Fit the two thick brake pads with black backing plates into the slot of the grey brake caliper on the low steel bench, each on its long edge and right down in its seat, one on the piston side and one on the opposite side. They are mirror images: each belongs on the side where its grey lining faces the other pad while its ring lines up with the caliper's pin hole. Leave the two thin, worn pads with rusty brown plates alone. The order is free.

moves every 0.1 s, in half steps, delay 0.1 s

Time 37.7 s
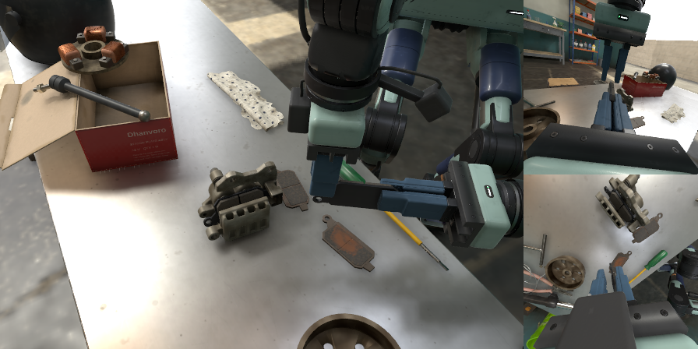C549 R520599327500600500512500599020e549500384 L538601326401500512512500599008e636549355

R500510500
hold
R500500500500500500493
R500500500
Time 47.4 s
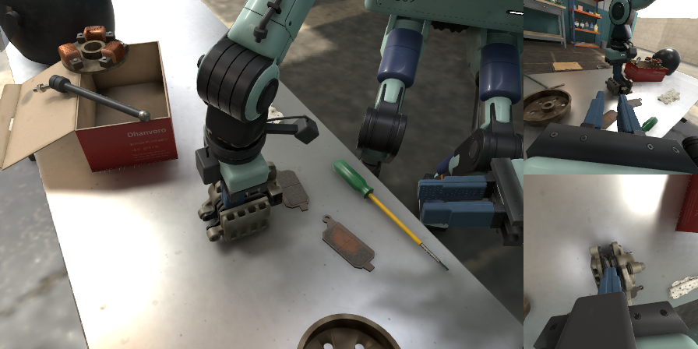C549 R492622340493599514458484589000e532522382 L550602325402517512512500599026e645537353

R500498500
R500494500
R500492500
R497490499499500498500
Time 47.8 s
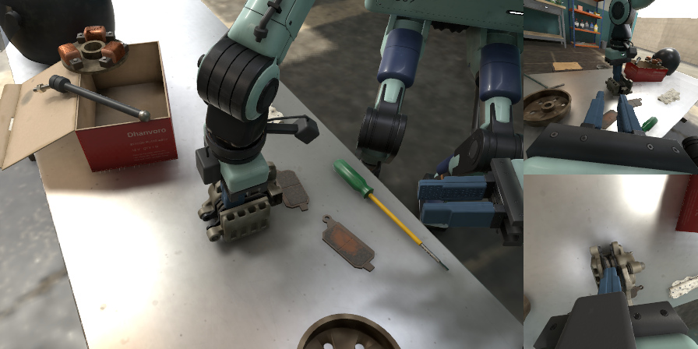C549 R492622340493599514458484589000e532522382 L550602325402517512512500599026e645537353

R490494498494500496500
R483496497486500493500
R473498494478500490500
R468498492475500489500
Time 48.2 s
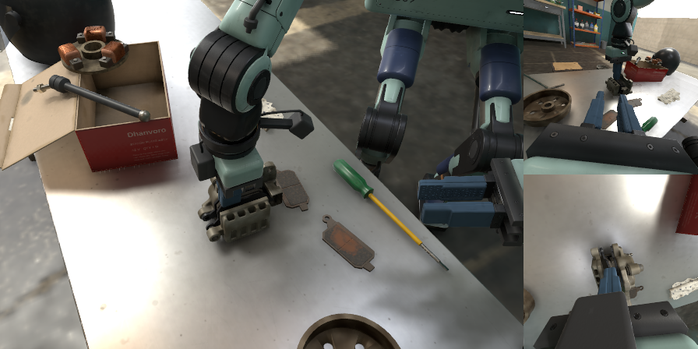C549 R490621339495599510458489590000e530520383 L550602325402517512512500599026e645537353

R471500493478500490500
R480500494483500492500
R489504496
R495506498
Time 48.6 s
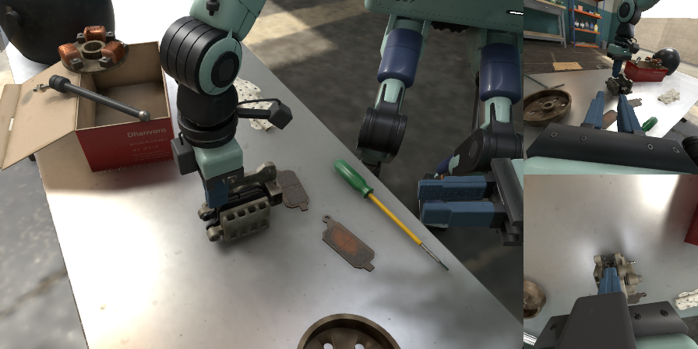C549 R486621338501600499458501591000e524518386 L550602325402517512512500599026e645537353

R497510499
R500512500
hold
hold
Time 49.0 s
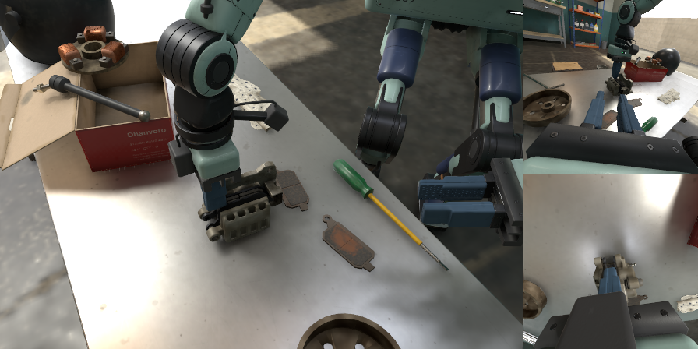C549 R486622338501600498458503591000e523519386 L550602325402517512512500599026e645537353

R501504497
R502504495
hold
R502502495
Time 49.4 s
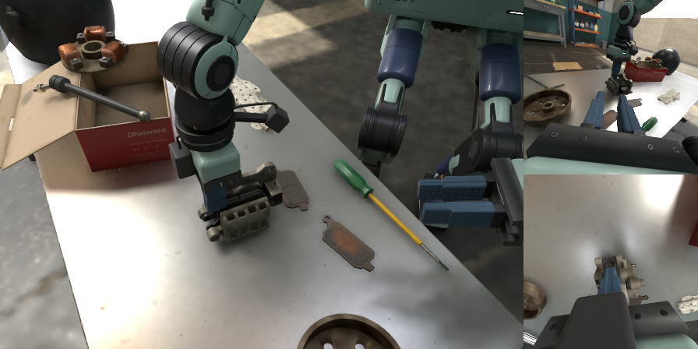C549 R486622337501600498457503590000e523520386 L551602325402517512512500599026e645537353

hold
hold
hold
hold
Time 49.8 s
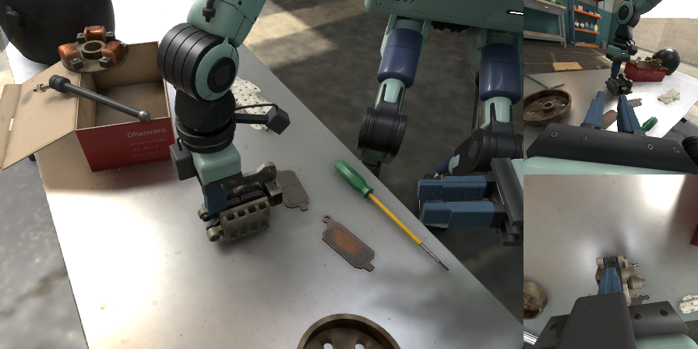C549 R486622337501600498457503590000e523520386 L550602325402517512512500599026e645537353

hold
R500500500
R500492500
R499478498
R497452499503502501500
R493428499
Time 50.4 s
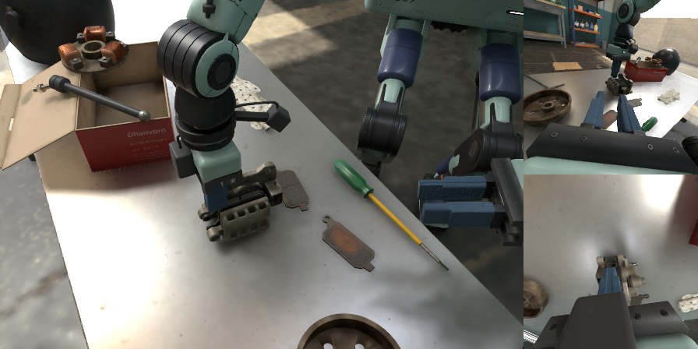C549 R486620337501600498458503590000e523519386 L550602325402517512512500599026e645537353

R493424499503500503500
R493434499
R496460500503500501500
R498480501
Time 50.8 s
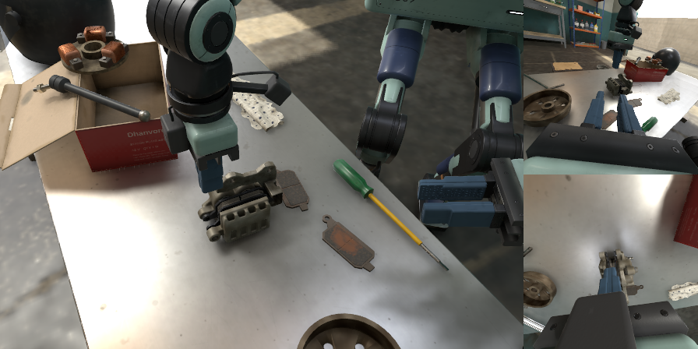C549 R485609337500600499458501591000e524512387 L550602325402517512512500599026e645537353

hold
hold
hold
hold
R522500514496500511510
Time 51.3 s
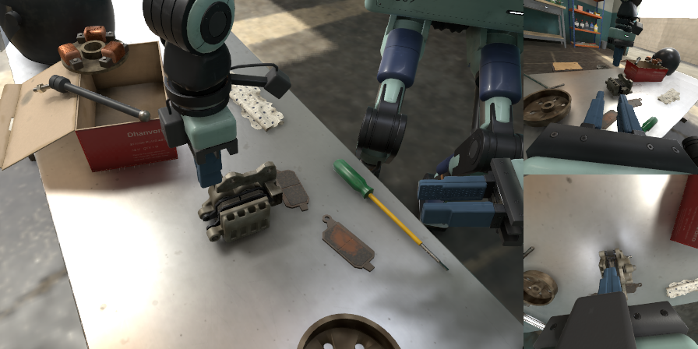C549 R485608337500600500458500591000e525511388 L550602325402517512512500599026e645537353

R546500530491500519522
R575498550487500530500
R590496565483500536500
R597496571482500539508
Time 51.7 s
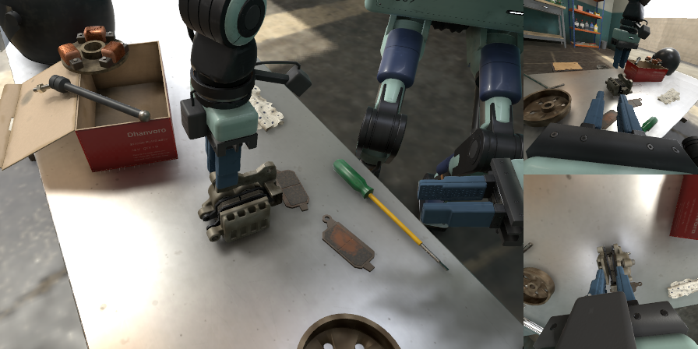C549 R491608340492600496458500591022e531502388 L550602325402517512512500599026e645537353

R591496567483498536500
R570496554487500530500
R541496534
hold
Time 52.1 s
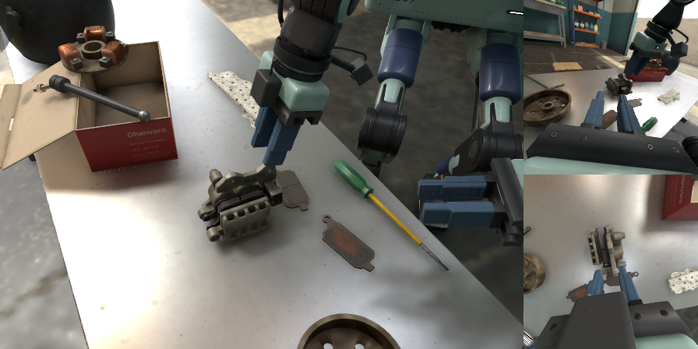C549 R505607350473595487458501591030e549489390 L550602325402517512512500599026e645537353

hold
hold
hold
R497512499
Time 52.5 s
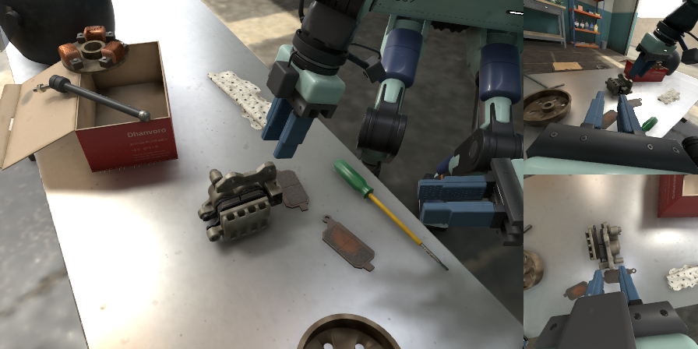C549 R507607352469594485458500591030e554489390 L550602325402517512512500599026e645537353

R495524498
R487542495
R483554492
R482556493
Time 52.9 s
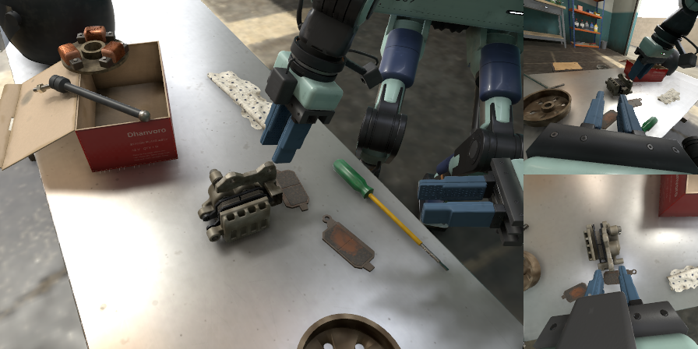C549 R506611352469594486458500591030e552493387 L550602325402517512512500599026e645537353

R484550494
R489538494
R491526495
hold
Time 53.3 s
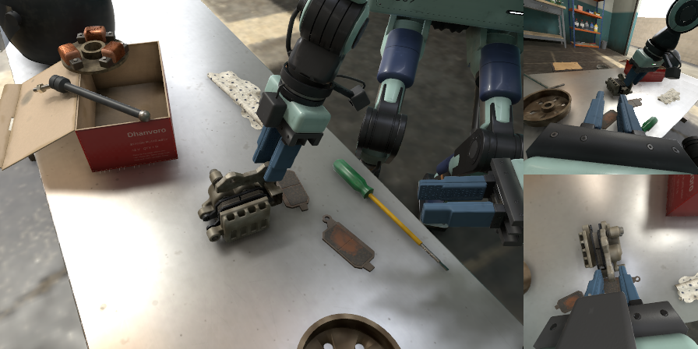C549 R504618351469594486458500591030e550498385 L550602325402518512512500599026e645537353

hold
hold
R500500500500500500490
hold
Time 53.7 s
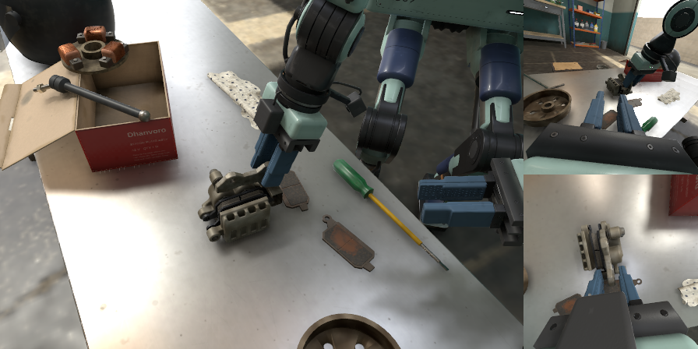C549 R503620351469594486458500591030e549500384 L550602325402517512512500599026e645537353

hold
hold
R500500500500500500480
hold
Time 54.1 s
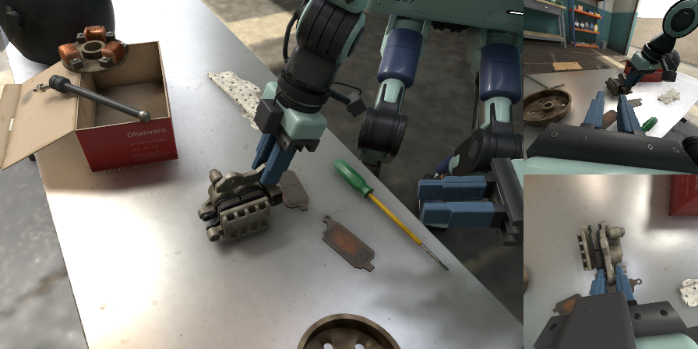C549 R503620351469594486458500591020e549500384 L550602325402517512512500599026e645537353

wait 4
R494500496500500500500
R484500489500498500500
R467500480500494500500
R450500467500492500500 L500500500
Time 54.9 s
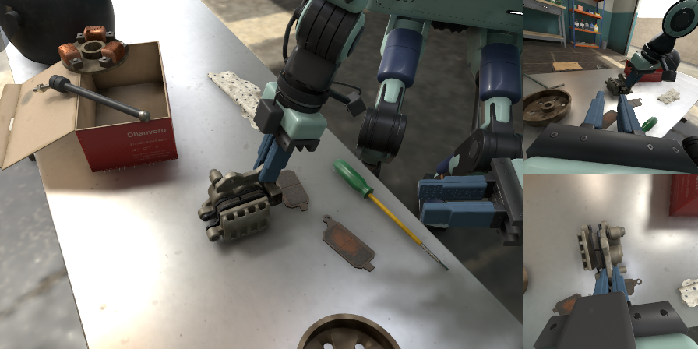C549 R503620351469594486458500591009e548500384 L551602325402517512512500599026e645537353

R437500458500490500500
R428500451500488500500
R422500447500488500500
R420500448499486503500
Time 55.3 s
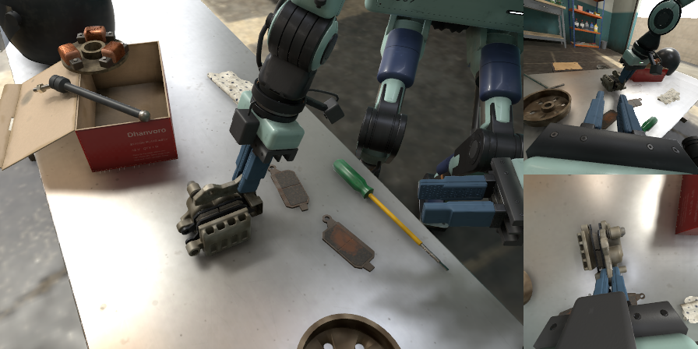C549 R494620344471594484453500588009e541503384 L551602325402517512512500599026e645537353

R420500448499486503500
R418500449499486503500
R417500447499488503500
R417500447499488503500
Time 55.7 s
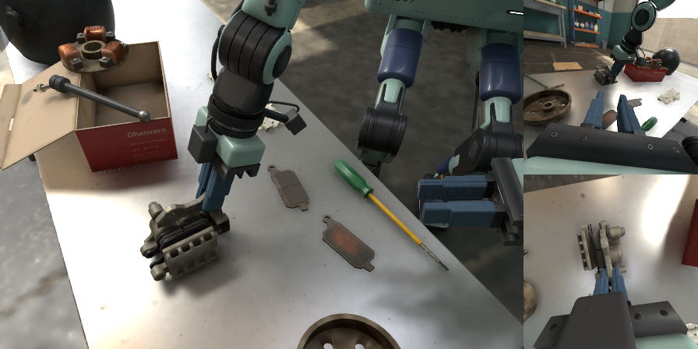C549 R480620335472594482445500584009e528512386 L551602325402518512512500599026e645537353

R425500450499488503500
R432500456499490503500
R448500466499492503500
R463500475
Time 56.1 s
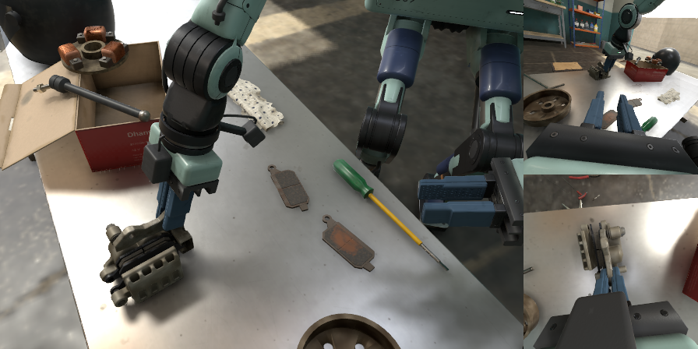C549 R470620328474594481440500580009e522519387 L551602325402518512512500599026e645537353

R478500486
hold
hold
hold
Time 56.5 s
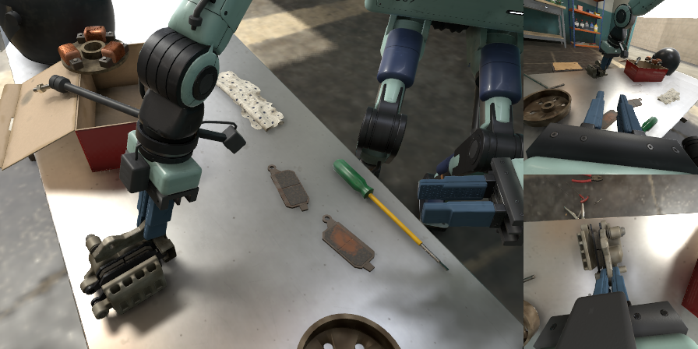C549 R465620325474594480439500579009e519525387 L551602325402517512512500599026e645537353

hold
R497500499499500503517
hold
hold
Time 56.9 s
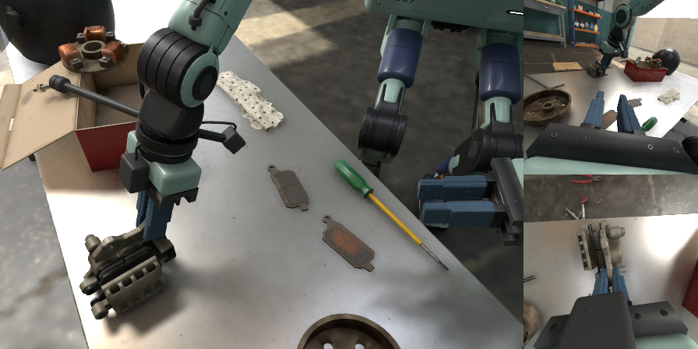C549 R465620325473594480439500579026e519525387 L551602325402517512512500599026e645537353

hold
R502492499
R503474501
R509444505500500500505
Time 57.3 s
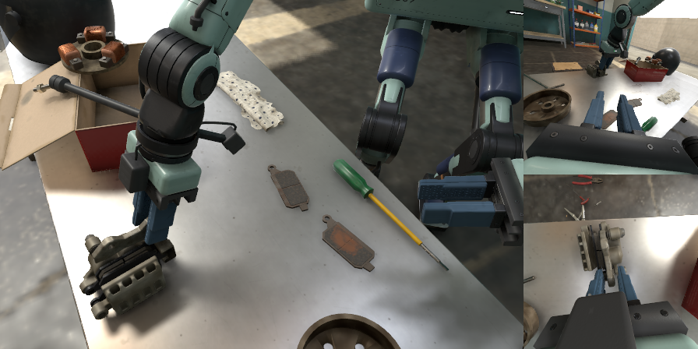C549 R465619325473594479439500579026e520525387 L551602325402517512512500599026e645537353

R516414512
R533390525500500500519
R550374539
R558378546500500500510
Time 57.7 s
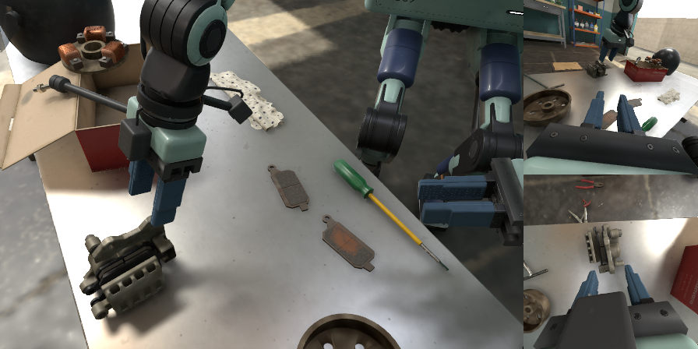C549 R468606327473594479439500579050e522513388 L551602325402517512512500599026e645537353

R554396544
R541428534
R524460520
hold
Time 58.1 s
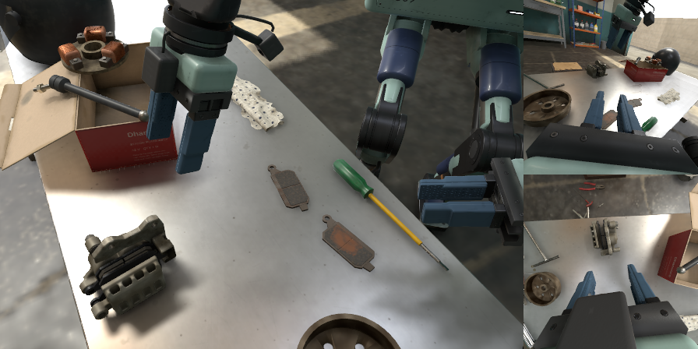C549 R476590333473594479439500579060e528492394 L551602325402517512512500599026e645537353

Re508496499
hold
hold
hold
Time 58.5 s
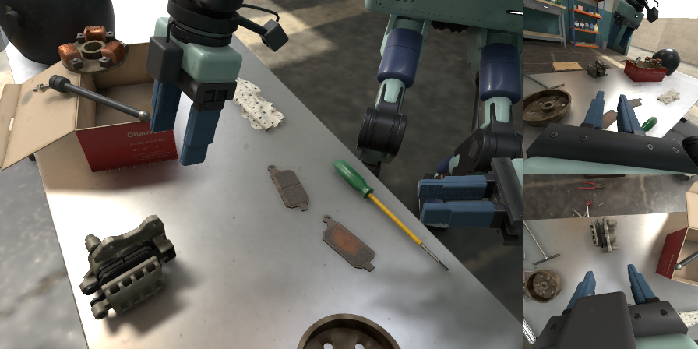C549 R477589334473594479439500579060e530490395 L551602325402517512512500599026e645537353

hold
R490516493499500503495
R478532486499500507487
R458558475498500514500
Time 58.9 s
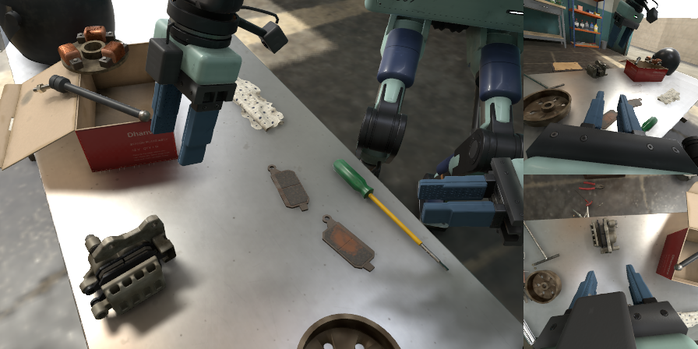C549 R476590334472594479439500579047e530491395 L551602325402517512512500599026e645537353

R445576465496498519491
R436588460495498524500
R436590460495498524500
R449574468496498519500
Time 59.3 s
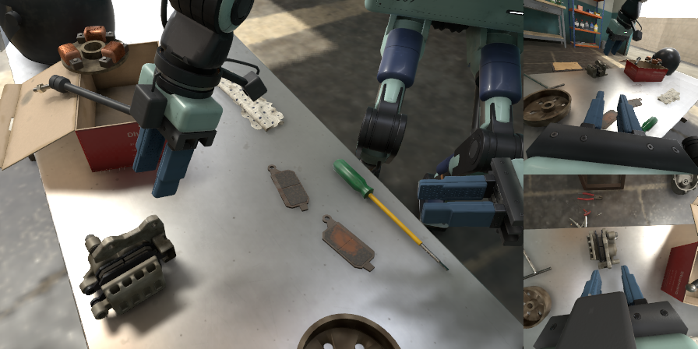C549 R466603328461589477439494579038e528507387 L551602325402518512512500599026e645537353

R463554477495500513500
R473540484497500508500
R479538487497500503497
R477542488
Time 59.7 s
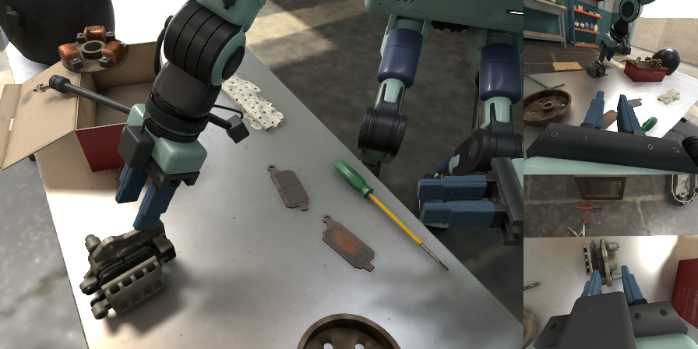C549 R462611325457587476439492579037e528515385 L551602325402518512512500599026e645537353

R476546486
R479544487
R483536490
R488526492
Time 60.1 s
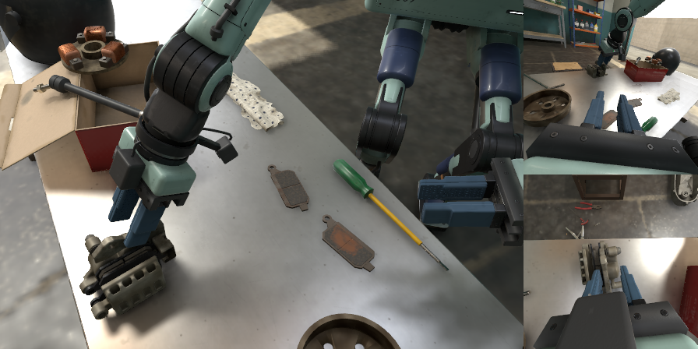C549 R458618322456586475439492579035e524526385 L551602325402518512512500599026e645537353

R491516495
R496510495
R497506497
R497506497
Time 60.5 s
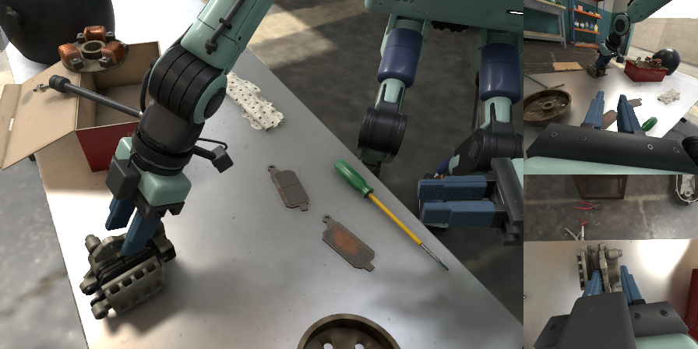C549 R457620322456586475439492579035e523529385 L551602325402517512512500599026e645537353

R498506496
R498506496
R500504496
hold
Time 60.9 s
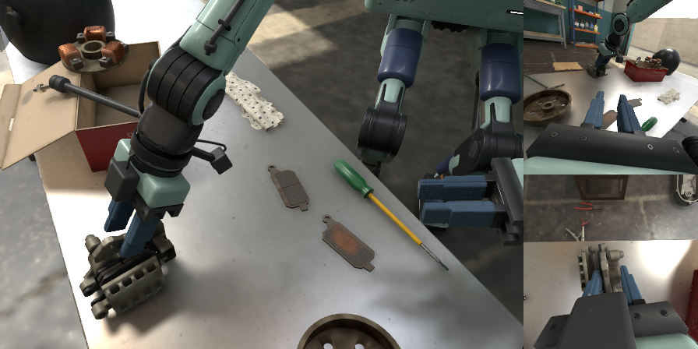C549 R457620321457586475439492579035e523530385 L551602325402517512512500599026e645537353

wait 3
R501504502
R503504501
hold
R503502501
R503500503
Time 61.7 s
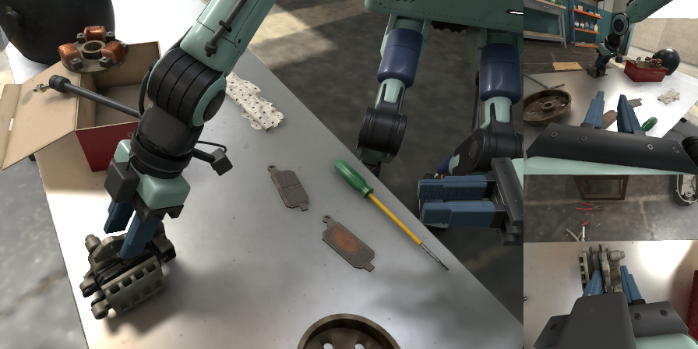C549 R457620321456586475439492579035e523531385 L551602325402517512512500599026e645537353

R505494502
R506484504
R512464508
R520446511501500502506
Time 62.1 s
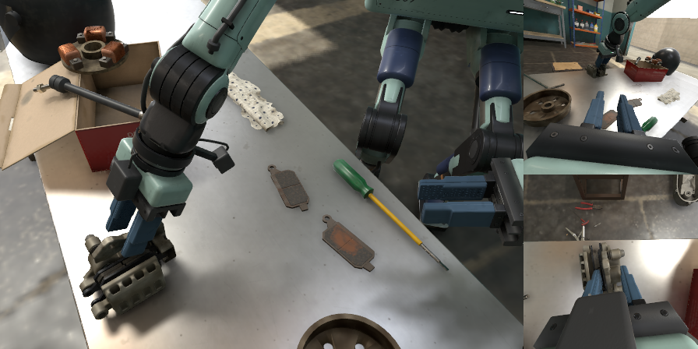C549 R458618321456586475439492579035e524528385 L551602325402517512512500599026e645537353

R531428515
R538414520502500499515
R542402525
R544396526502500499506
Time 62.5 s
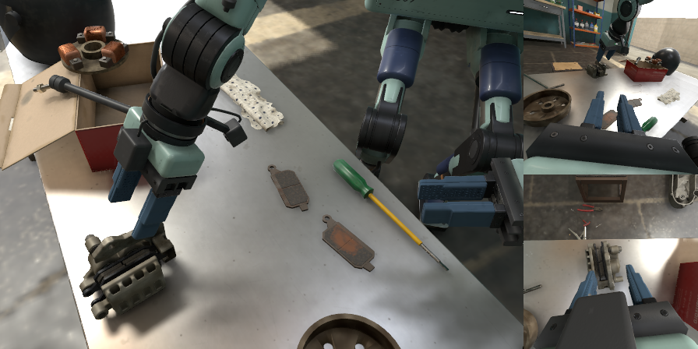C549 R462607323456586475439492579054e528517384 L551602325402517512512500599026e645537353

R541408523
R533426520
R521456513
R510478507
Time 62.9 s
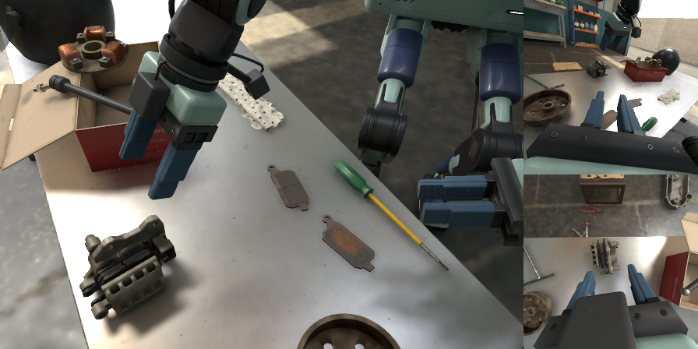C549 R469592327456586475439491578060e534499388 L551602325402517512512500599026e645537353

hold
hold
hold
hold
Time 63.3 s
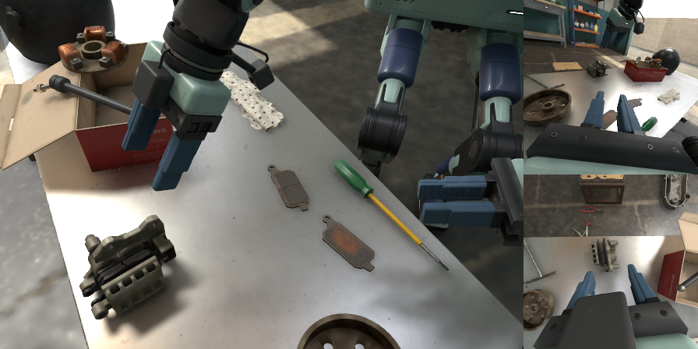C549 R469592328456587476439491578060e535498388 L551602325402517512512500599026e645537353

hold
R500500500
hold
hold
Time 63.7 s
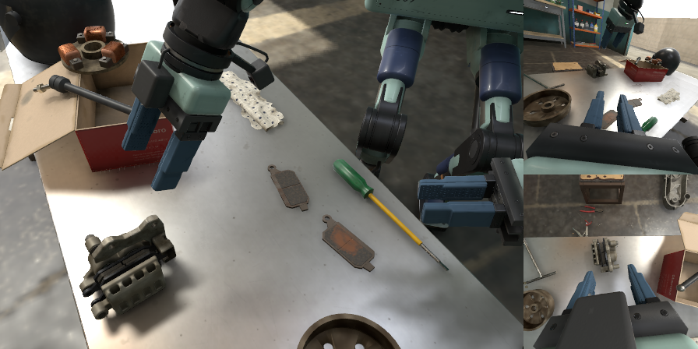C549 R469591328456587476439491578060e535498388 L551602325402517512512500599026e645537353

hold
hold
hold
hold
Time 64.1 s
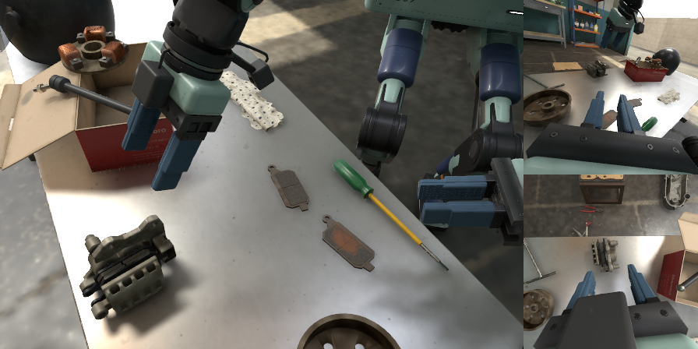C549 R469591328456587476439491578060e535498388 L551602325402517512512500599026e645537353

done
